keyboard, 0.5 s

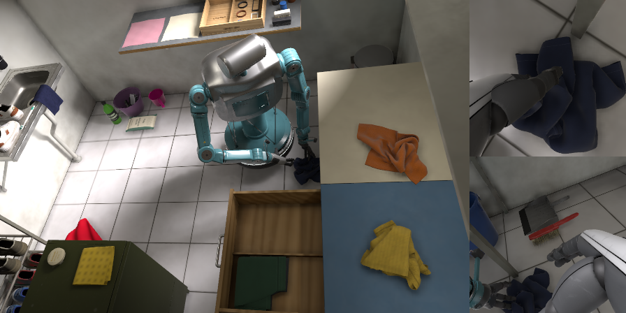R -126 1750 1227, 28 63 72, 72 36 -59, 96, tips 15 -12 123, 21 103 125, 4 106 126. L -19 1998 1335, -26 61 -75, -19 -79 -58, 21, tips 69 -88 87, 31 -120 116, 6 -128 122. Base. Camera 2121, -19 79 58, 97 24 0

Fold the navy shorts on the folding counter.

L> a2 f8 s6 i1
